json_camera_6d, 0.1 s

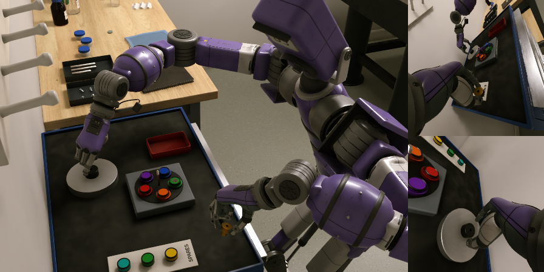R -307 75 1262, -30 72 62, -19 59 -78, 33, tips 15 14 125, 15 79 126, 6 44 74, -10 40 66. L 49 199 1022, -27 85 45, 77 47 -43, 17, tips 15 -30 124, 23 -65 126, 6 -60 125, -10 -43 56. Base. Camera 888, -1 -79 -61
{"right": {"position": [-0.307, 0.075, 1.262], "rotation": [0.934, 0.356, 0.041, -0.193, 0.595, -0.780], "gripper": 0.033, "thumb": [0.015, 0.014, 0.125], "index": [0.015, 0.079, 0.126], "middle": [0.006, 0.044, 0.074], "ring": [-0.010, 0.040, 0.066]}, "left": {"position": [0.049, 0.199, 1.022], "rotation": [0.576, -0.238, 0.782, 0.773, 0.470, -0.426], "gripper": 0.017, "thumb": [0.015, -0.030, 0.124], "index": [0.023, -0.065, 0.126], "middle": [0.006, -0.060, 0.125], "ring": [-0.010, -0.043, 0.056]}, "base": [0.000, 0.000, 0.000]}

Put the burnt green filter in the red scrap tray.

{"right": {"position": [-0.295, 0.046, 1.236], "rotation": [0.937, 0.346, 0.053, -0.175, 0.596, -0.783], "gripper": 0.028, "thumb": [0.015, 0.018, 0.125], "index": [0.015, 0.075, 0.126], "middle": [0.006, 0.044, 0.074], "ring": [-0.010, 0.040, 0.066]}, "left": {"position": [0.049, 0.199, 1.022], "rotation": [0.576, -0.238, 0.782, 0.773, 0.470, -0.426], "gripper": 0.002, "thumb": [0.017, -0.044, 0.120], "index": [0.022, -0.053, 0.122], "middle": [0.006, -0.059, 0.125], "ring": [-0.010, -0.043, 0.056]}, "base": [0.000, 0.000, 0.000]}
